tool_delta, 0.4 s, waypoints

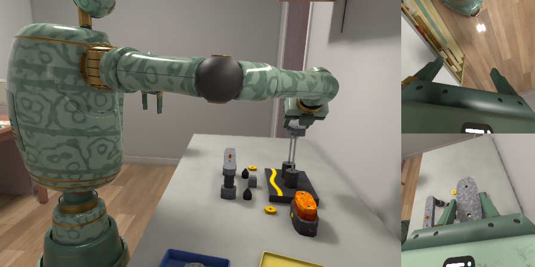R 302 196 856, 6 64 76, 100 0 -8, 54. L -218 238 1285, 0 100 0, -67 0 74, 110. Base. Camera 422, 1 26 96, 100 -2 0

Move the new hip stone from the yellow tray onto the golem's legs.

R495501505500500500494 L500500500 B500500500
